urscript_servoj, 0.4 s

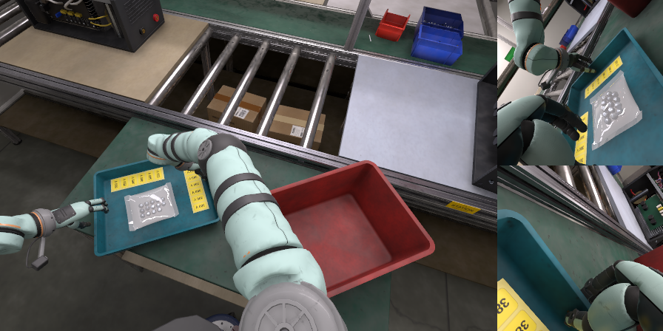R joints 84 26 -116 48 -117 99 -74, 544 -265 28, -15 2 -99, -14 -99 0, 0, tips 12 34 104, 17 43 105, 2 44 105. L joints 86 48 -108 94 56 -2 20, 515 55 97, 22 -17 -96, -28 93 -23, 42, tips 13 -12 104, 18 -67 105, 3 -67 105. Torso joints 255. Camera 93 -184 774, 49 -25 -84, -43 -90 2
servoj([1.4652, 0.4595, -2.0257, 0.8345, -2.0402, 1.7335, -1.2972]) # right
rq_move(255) # right
set_thumb([0.012, 0.034, 0.104]) # right
set_index([0.017, 0.043, 0.105]) # right
set_middle([0.002, 0.044, 0.105]) # right
servoj([1.4950, 0.8429, -1.8793, 1.6441, 0.9798, -0.0314, 0.3451]) # left
rq_move(123) # left
set_thumb([0.013, -0.012, 0.104]) # left
set_index([0.018, -0.067, 0.105]) # left
set_middle([0.003, -0.067, 0.105]) # left
set_torso([0.255])

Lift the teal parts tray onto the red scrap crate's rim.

servoj([1.4686, 0.4618, -2.0256, 0.8398, -2.0400, 1.7354, -1.2948]) # right
rq_move(254) # right
set_thumb([0.017, 0.064, 0.087]) # right
set_index([0.016, 0.024, 0.094]) # right
set_middle([0.005, 0.031, 0.098]) # right
servoj([1.6901, 0.6776, -2.3035, 1.3878, 0.6882, 0.6240, 0.3491]) # left
rq_move(122) # left
